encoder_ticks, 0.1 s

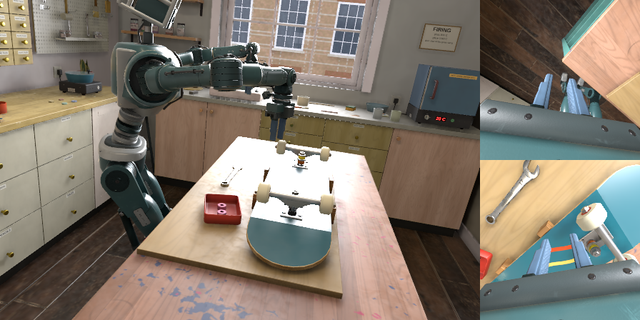R joints 108 53 -107 97 -79 87 96, 479 -280 171, 0 0 -100, 81 59 0, 34. L joints 100 51 -86 80 -85 103 -147, 519 329 233, -1 0 -100, 5 -100 0, 26. Torso joints 417. Base. Camera 48 -1445 492, 24 91 -32, 97 -22 10
3281,2651,836,3149,1144,3042,3139,34,3189,2627,1072,2959,1075,3224,371,26,417,0,0,2048

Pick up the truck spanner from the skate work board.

3297,2691,831,3234,1148,3042,2990,34,3188,2627,1071,2960,1074,3223,372,26,418,0,0,2048
